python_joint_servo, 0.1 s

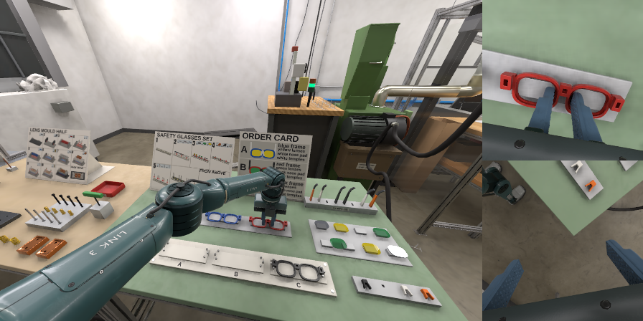R joints 64 119 -68 122 -79 82 -52, 233 -500 190, 2 2 -100, 84 -54 1, 110. L joints 78 -12 -98 36 -92 77 -136, 546 -69 30, 0 -1 -100, -9 -100 1, 24. Torso joints 473. Base. Head 4 30. Camera 120 6 546, 86 6 -50, 7 -100 0
right.servo_j([1.123, 2.081, -1.190, 2.137, -1.385, 1.426, -0.913])
right.gripper.move(0.110)
left.servo_j([1.363, -0.215, -1.708, 0.634, -1.611, 1.349, -2.368])
left.gripper.move(0.024)
torso.move(0.473)
base.move(0.000, 0.000, 0.000)
head.move(0.069, 0.523)

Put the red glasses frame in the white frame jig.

left.servo_j([1.368, -0.212, -1.706, 0.641, -1.609, 1.353, -2.365])
left.gripper.move(0.013)
